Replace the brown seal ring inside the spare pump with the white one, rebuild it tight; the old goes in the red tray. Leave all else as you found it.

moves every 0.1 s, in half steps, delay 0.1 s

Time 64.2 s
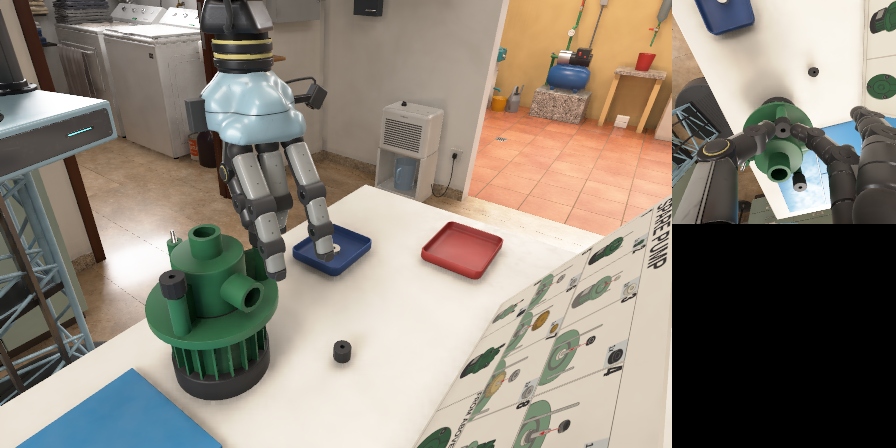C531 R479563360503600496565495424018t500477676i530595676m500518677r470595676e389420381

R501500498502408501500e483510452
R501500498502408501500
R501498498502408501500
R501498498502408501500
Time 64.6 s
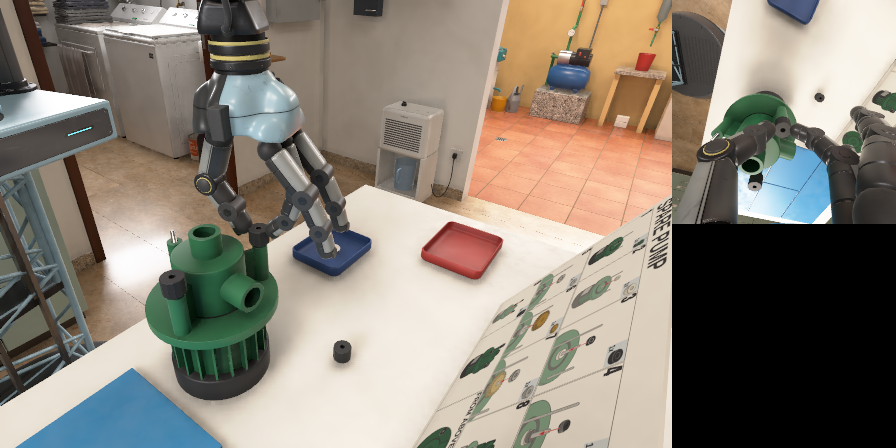C531 R479563360504600499598496482018t500477676i530595676m500518677r470595676e386422372

R501500498502406501500
R501500498502406501500e485524447
R501500498502404501500
R501500498500402500500
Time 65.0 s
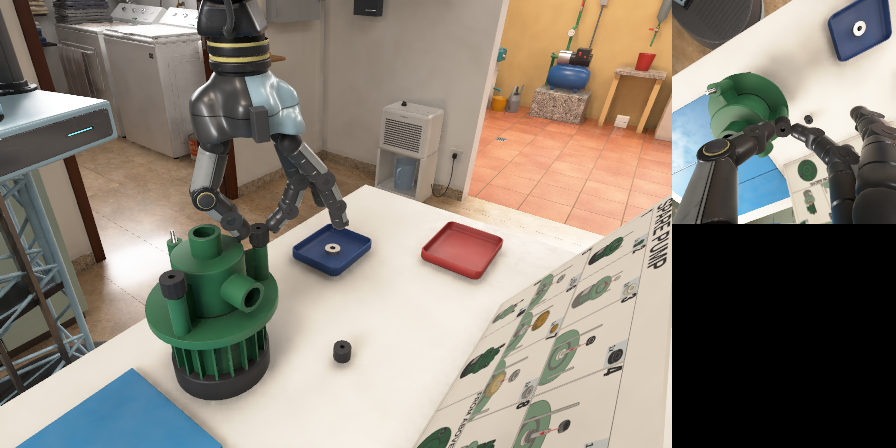C531 R479563360504600502588496548018t500477676i530595676m500518677r470595676e383426363

R503500499500402500500
R503500499500404500500e490534440
R503500499502404501500
R503500499502402501500
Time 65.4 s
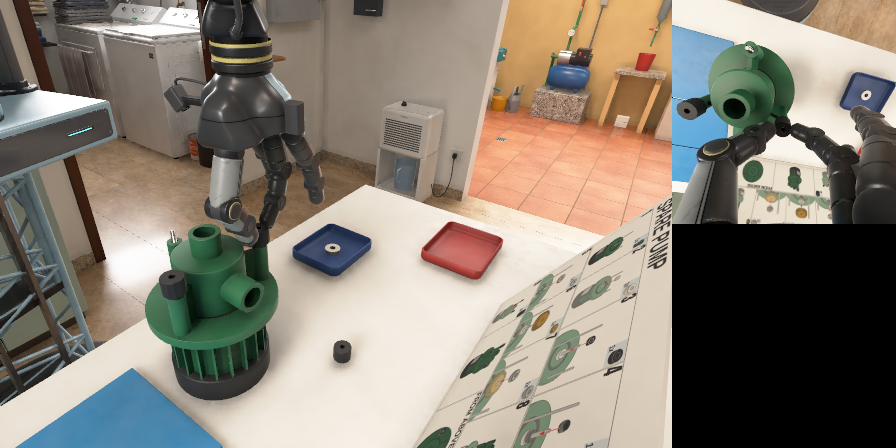C531 R479563360502600504535496594018t500477676i530595676m500518677r470595676e380431352

R503500499500402500500
R502500501500402500500
R502500501500406500500e499544451
R503500499500436500500
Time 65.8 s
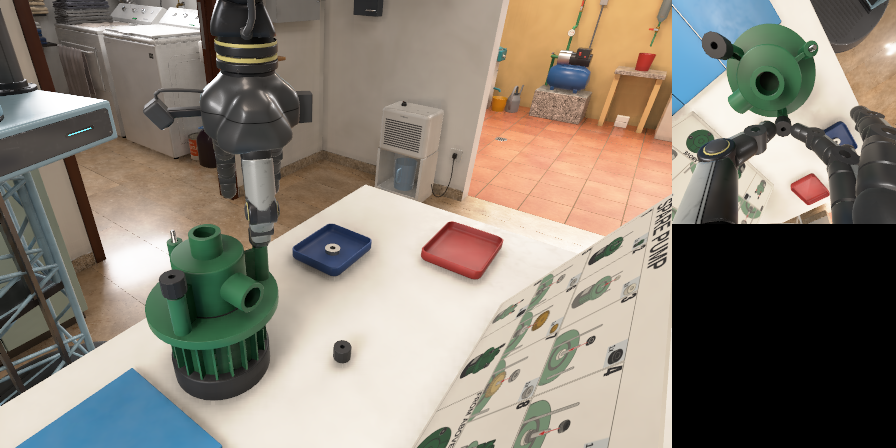C531 R479562360499600504465496594018t500478676i530595676m500519677r470595676e379439341

R502500501500472500500
hold
hold
Rt500510496m500485494
Rt500504499m500493498
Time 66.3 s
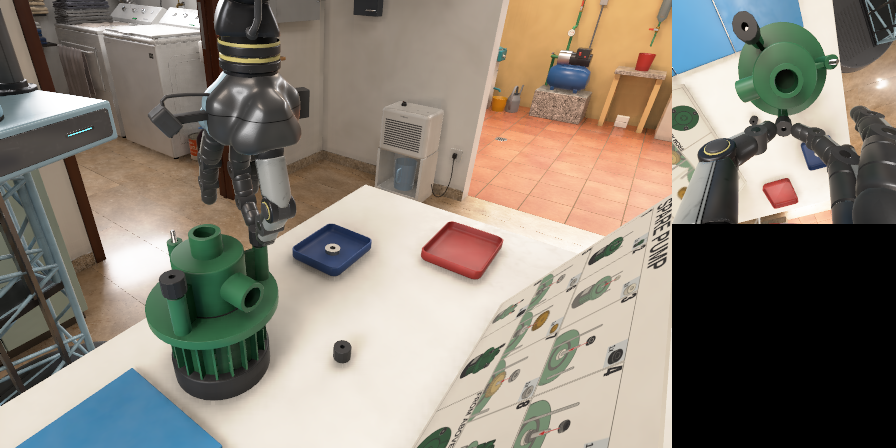C531 R479562360498600504446496584018t500478675i530595676m500519678r470595676e378443336

R500500500500502500500t500499500m500500501
R500500500500510500500m500501500
R500498500500540500500t500499500
R500494500499574502500t500499500m500500499
R500494500499594502500t500498500m500502500
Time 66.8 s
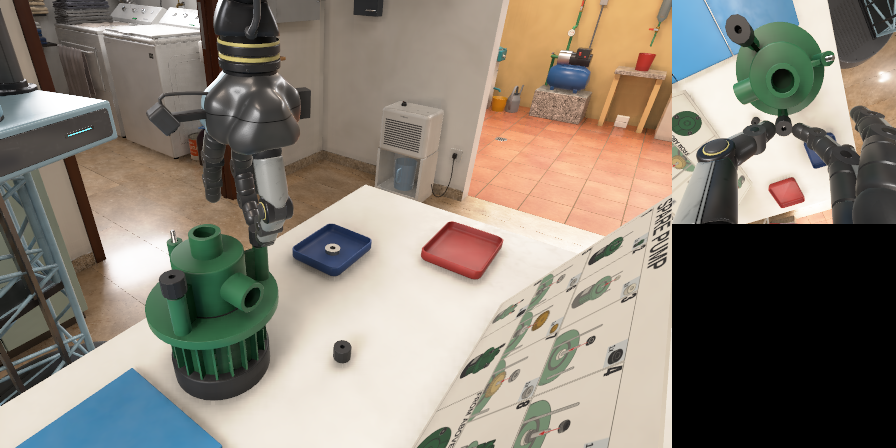C531 R479562360498600504457496590022t500477676i530595676m500521678r470595676e378442338

R500496500500598500500t500496499m500503499e504462548
R500500500500598500500m500503500
R500500500500598500500t500498500i500508496m500502500r500509496
R501500503498598499500i500516491r500519490
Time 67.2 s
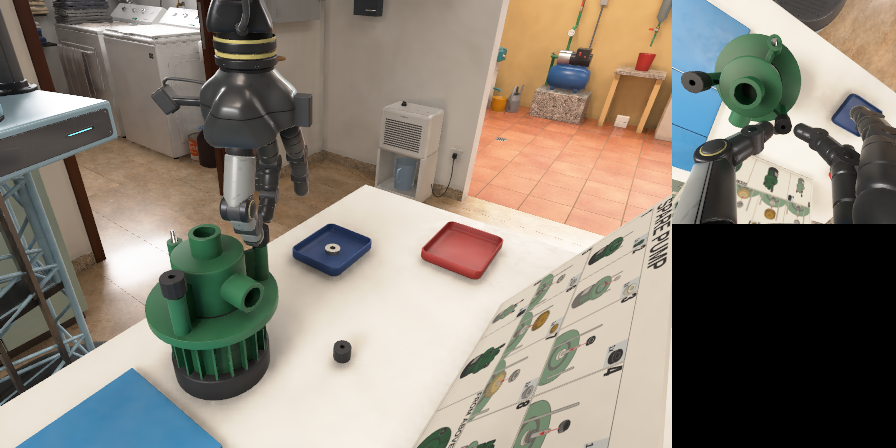C531 R479562360501600504525496597027t500474675i530595676m500524678r470595676e380433349

R499498502498598499500i500517491r500520488e509470553
R498498499500598500500i500516490m500501500r500516489
R498500499500598500500t500499500i500513491r500513490
R500500500500596500500i500511491r500509493
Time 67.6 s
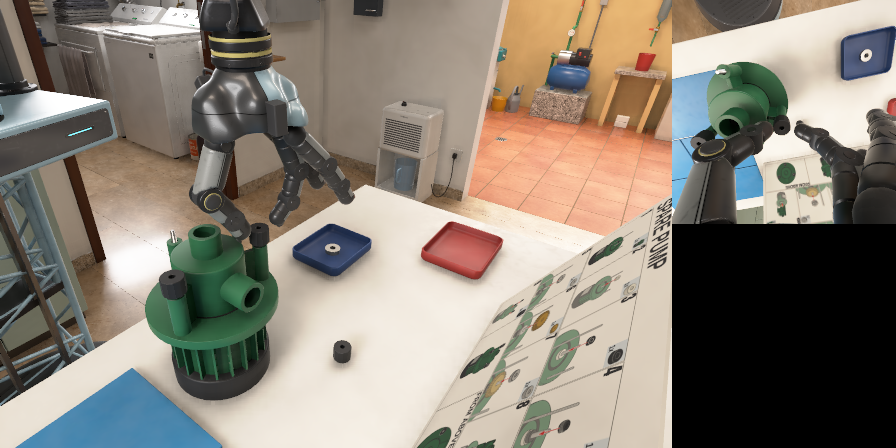C531 R479562360503600503583496556028t500473676i530613666m500524678r470615665e382427360

R499498502500594500500r500506495
R498500499500592500500i500504496
R500500500497592501500i500502498e515488540
R499500502497592501500
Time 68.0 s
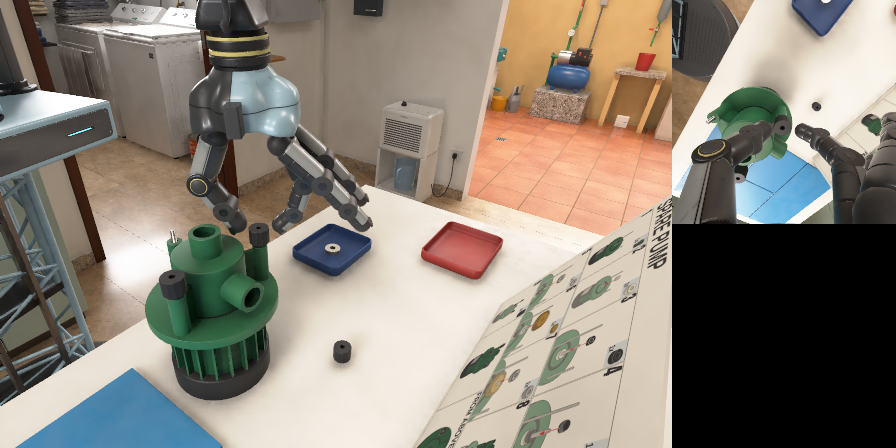C531 R479562360504600500599496490030t500472676i530623658m500525678r470624658e385423371

R500498500500592500500
R500498500499590497500
R500500500496588498500
R499500502493584497500
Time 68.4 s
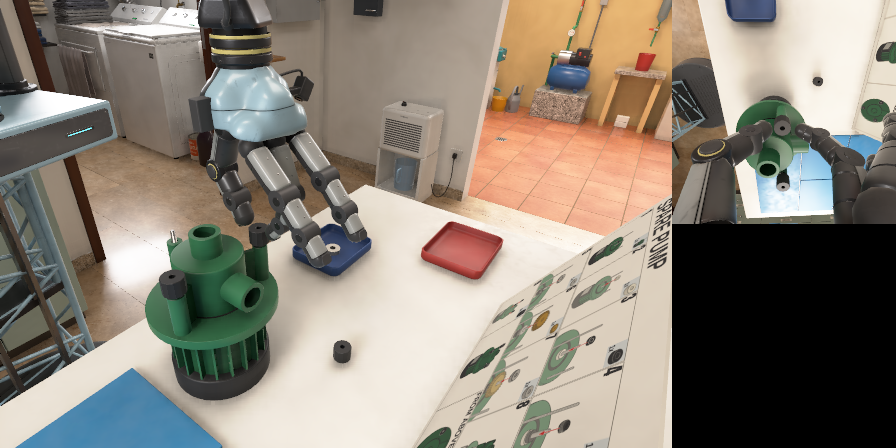C531 R479561360504600497572496430030t500472676i530624657m500525678r470624657e388421378

R499500502490580498500
R499500502490578498500
R502500501492582498500e520500533
R502500501494586499500
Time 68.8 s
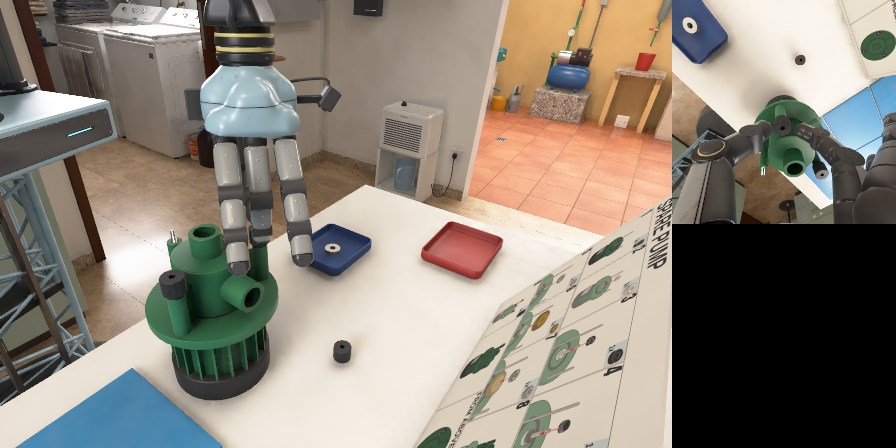C531 R479562360502600491520491402030t500472676i530624657m500525678r470624657e391419388

R502500501496592500500
R502500501497594501500
R502500501499596502500
R500500500500598500500e524510509
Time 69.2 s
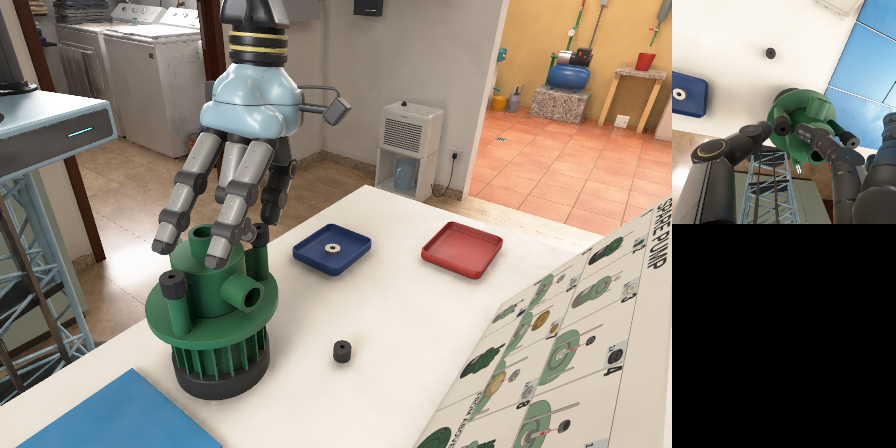C531 R479562360495599489455488411030t500472676i530624657m500525678r470624657e397420393

R501502498500598500500
R499506497500596500500
R500508500500568500500
R500504500499530502500
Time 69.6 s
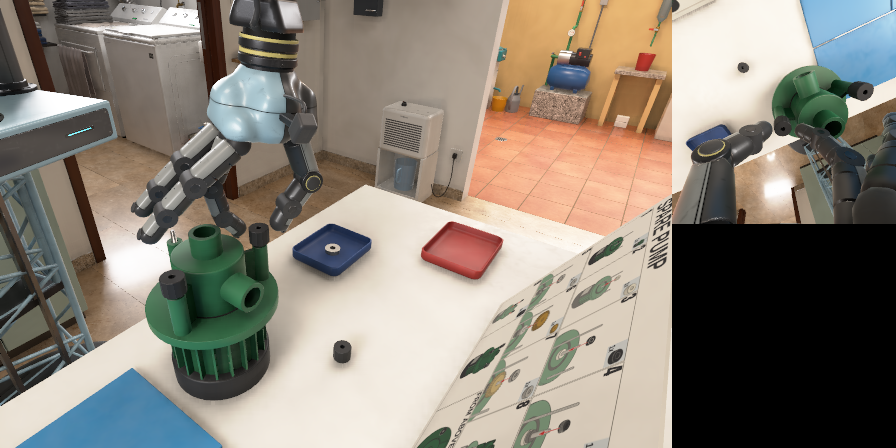C531 R479562360489599496408489462030t500472676i530624657m500525678r470624657e401422396

hold
R501500498500500500500
hold
Rt500503500m500496500
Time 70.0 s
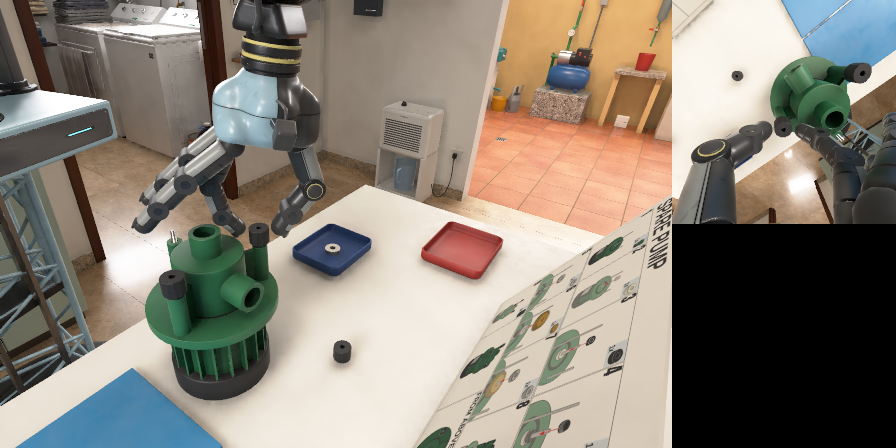C531 R479563360488599497404488475030t500472676i530624657m500525678r470624657e403423396

Rt500504500
Rm500496500
Rt500504500m500495500
Rt500504500m500501500
Rt500501500m500498499
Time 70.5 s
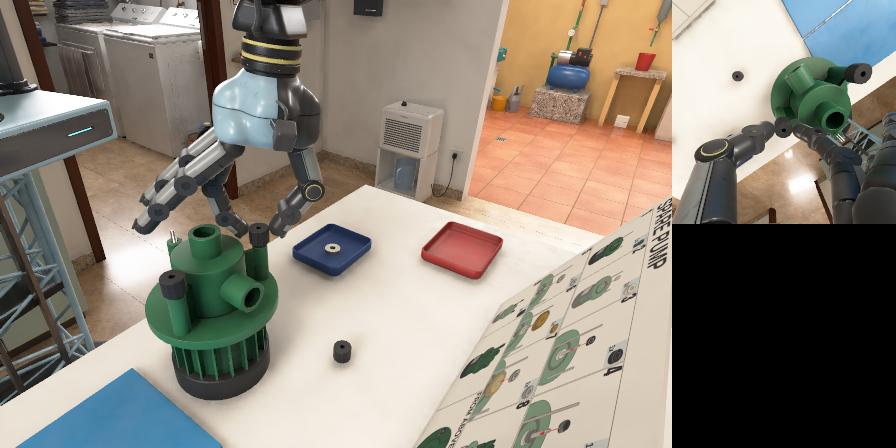C531 R479563360488599497404488475023t500476676i530624657m500522678r470624657e403423396

Rt500505498i500497503m500491496r500497503
Rt500509497i500494505m500483494r500493506
Rt500511496i500493506m500481493
R500498500500498500500i500492506r500492506
R499500502500472500500t500511496i500492506m500482494r500492506
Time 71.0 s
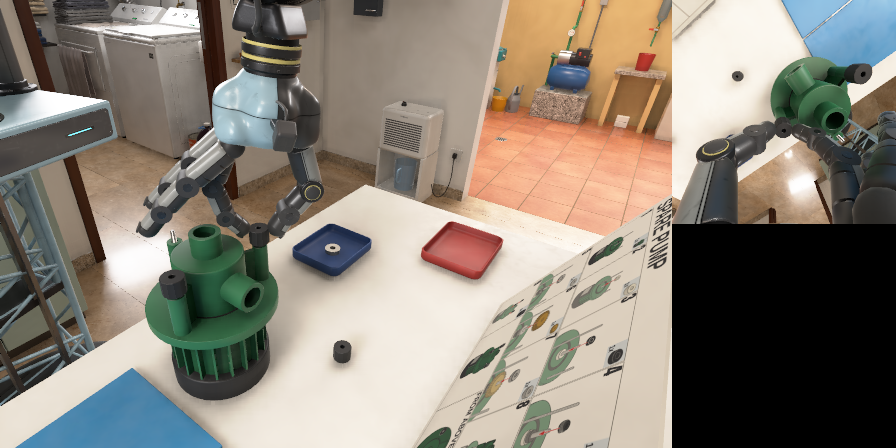C531 R479563360488599497404488475020t500477675i530619661m500520677r470619662e403423396

R499500502500434500500i500492506r500492506
R497498501500408500500i500492505r500492505e478492485
R497500501500400500500i500492505r500492505
R497500501500400500500t500512496i500492505r500492505
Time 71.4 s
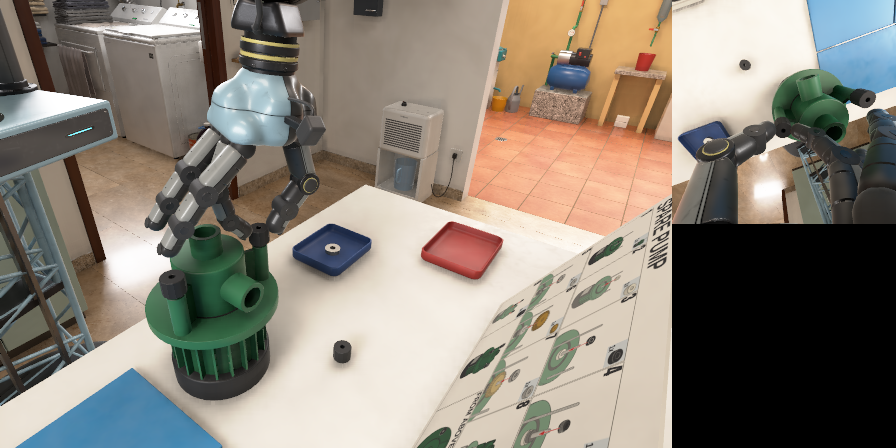C531 R479563360490599492421488440019t500477675i530610668m500519677r470610668e400422395

R497500501500402500500i500492505r500492505
R498500499503404499500i500492504r500493504
R498500499503408499500
R498500499504414500500i500495502e472496465
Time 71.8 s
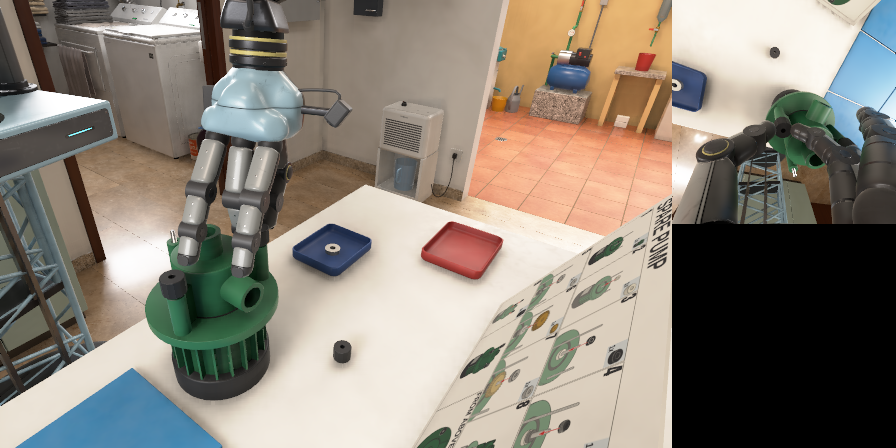C531 R479563360498599488480488403019t500477675i530600674m500519677r470601674e395420392

R499500497508418502500
R500500496512420503500
R499500497509418504500
R499500497507416503500
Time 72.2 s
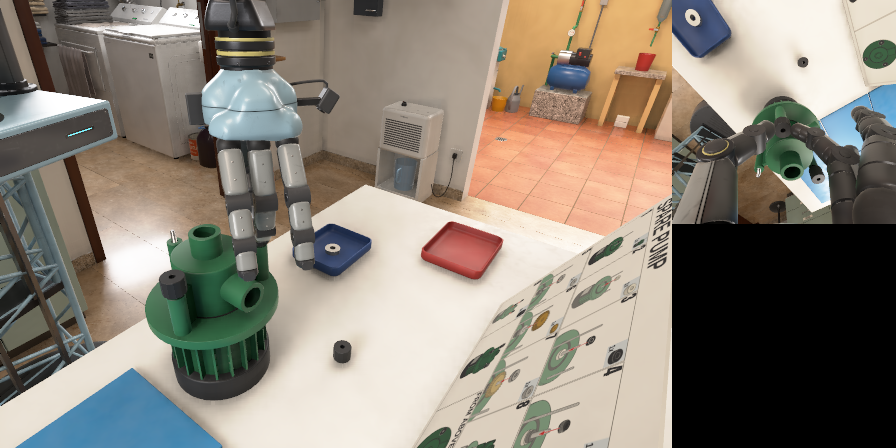C531 R479563360503600493540492409019t500476676i530596676m500519677r470599675e390420384

R499500497505414503500
R499500497504410502500e483510450
R499500497502408501500
R499500497502408501500
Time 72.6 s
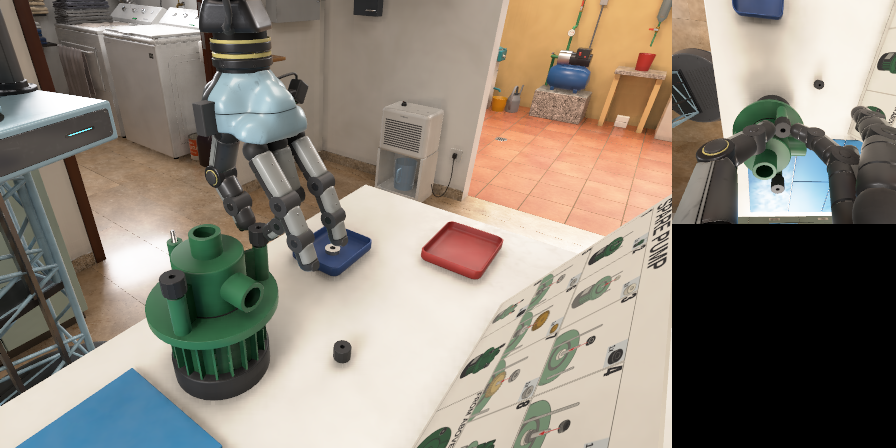C531 R479562360504600497587495451019t500476676i530596676m500519677r470599675e387421376

R501500498502408501500
R500500496502406501500
R500500496502406501500e485522447
R501500498500404500500
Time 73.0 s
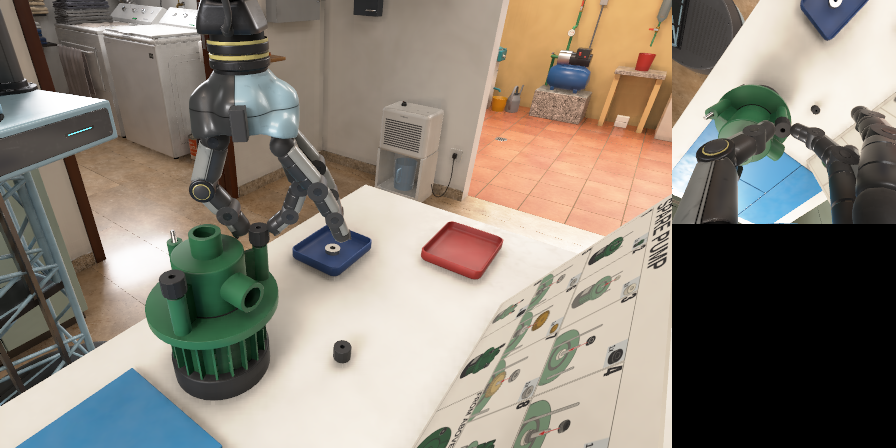C531 R479562360504600501599496516019t500476676i530596676m500519677r470599675e384424367

R500502500500402500500t500514495i500499501r500499500
R500502500502402501500e489532442
R501502498501402503500
R501502498500402500500i500499500r500497501e492538441
